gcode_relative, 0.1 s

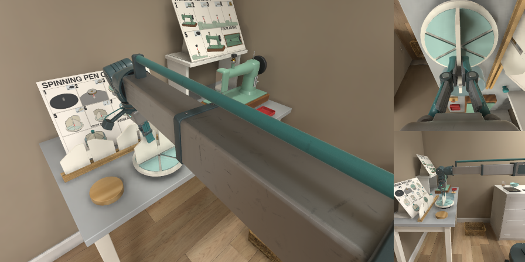R 915 -144 132, 0 -23 -97, 100 0 0, 5. Base. Camera 402 121 541, 60 -57 -56, -68 -73 2

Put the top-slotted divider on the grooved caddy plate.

G91 G1 X0.3 Y-0.1 Z-1.7 A0.0 B0.0 C0.0 S0.0
